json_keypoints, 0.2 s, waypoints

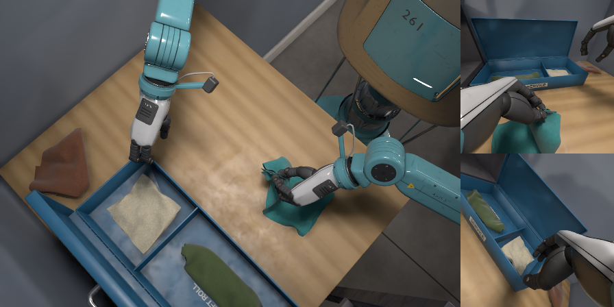R 605 -258 1022, 8 2 -100, 96 25 8, 41, tips 15 19 125, 21 74 125, 4 75 126. L 460 -34 964, 2 -64 -76, -99 -13 9, 0, tips 16 -40 125, 22 -55 126, 4 -54 126. Base. Camera 682 18 1773, -22 -20 -96, -69 72 1
{"right": {"points": [596.0, -260.9, 1141.4, 575.9, -266.0, 1019.4, 634.4, -250.8, 1024.2], "thumb": [15.1, 18.9, 124.5], "index": [21.4, 74.4, 125.3], "middle": [4.3, 74.6, 125.5]}, "left": {"points": [458.6, 43.4, 1055.7, 450.6, -35.3, 964.9, 470.3, -32.6, 963.0], "thumb": [15.7, -40.3, 125.1], "index": [21.9, -55.1, 126.1], "middle": [4.2, -53.6, 125.9]}, "base": [0.0, 0.0, 0.000]}

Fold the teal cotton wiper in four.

{"right": {"points": [596.0, -260.8, 1141.4, 575.8, -265.9, 1019.4, 634.3, -250.6, 1024.2], "thumb": [14.7, 18.4, 124.6], "index": [21.4, 73.7, 125.3], "middle": [4.3, 73.9, 125.5]}, "left": {"points": [456.4, 54.3, 1050.8, 449.9, -28.5, 963.6, 469.6, -25.8, 961.9], "thumb": [16.4, -58.4, 118.2], "index": [20.4, -42.7, 121.2], "middle": [4.8, -47.1, 122.2]}, "base": [-0.2, 0.2, 0.000]}
